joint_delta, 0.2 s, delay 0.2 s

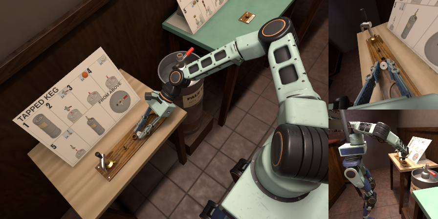R joints 61 93 58 100 -29 29 88, 516 104 38, 17 79 -59, 98 -20 1, 25. Torso joints 414. Base. Camera 103 259 894, 41 -30 -86, -74 -66 -12

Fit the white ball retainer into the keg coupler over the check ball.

R511462521533502504532497 T497 B500500500
